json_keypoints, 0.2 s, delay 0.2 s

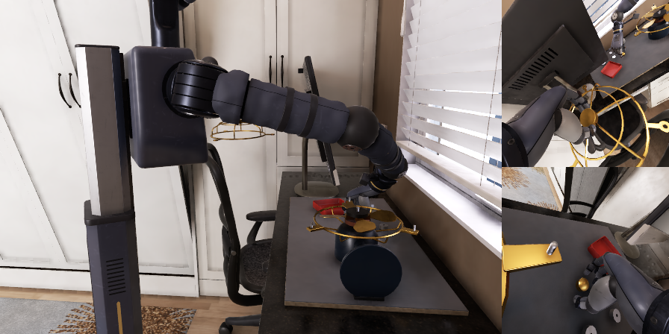R 612 -123 28, -1 0 -100, -18 98 0, 30, tips 15 16 124, 16 79 126, 6 44 69, -10 40 61, -21 40 55. L 404 322 325, 0 0 -100, -87 49 1, 33, tips 15 -23 124, 23 -71 126, 7 -72 125, -10 -43 56, -22 -42 51. Base. Camera -117 -932 454, 41 88 -23, 91 -42 -2
{"right": {"points": [612.8, -123.1, 148.3, 616.6, -147.5, 28.1, 607.6, -98.0, 28.4], "thumb": [15.3, 15.9, 124.5], "index": [15.5, 78.8, 125.8], "middle": [6.4, 43.5, 68.7], "ring": [-9.8, 40.2, 60.7], "little": [-20.9, 39.8, 54.9]}, "left": {"points": [404.8, 321.7, 445.1, 381.2, 335.1, 325.3, 427.4, 309.0, 325.0], "thumb": [15.3, -23.4, 124.3], "index": [22.8, -71.1, 125.5], "middle": [6.7, -71.6, 125.2], "ring": [-9.9, -43.2, 55.9], "little": [-21.8, -41.7, 51.1]}, "base": [0.0, 0.0, 0.000]}

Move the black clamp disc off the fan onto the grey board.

{"right": {"points": [605.4, -132.6, 189.9, 611.2, -164.2, 69.9, 599.6, -100.9, 69.9], "thumb": [15.3, 6.0, 124.5], "index": [15.5, 87.3, 125.9], "middle": [6.4, 43.5, 74.7], "ring": [-9.8, 40.2, 63.7], "little": [-20.9, 38.8, 57.9]}, "left": {"points": [404.7, 321.0, 445.9, 387.6, 330.8, 326.0, 420.8, 312.0, 325.8], "thumb": [17.3, -42.4, 119.3], "index": [23.8, -62.1, 123.5], "middle": [4.8, -60.6, 121.2], "ring": [-10.0, -43.4, 55.7], "little": [-21.4, -41.7, 51.1]}}
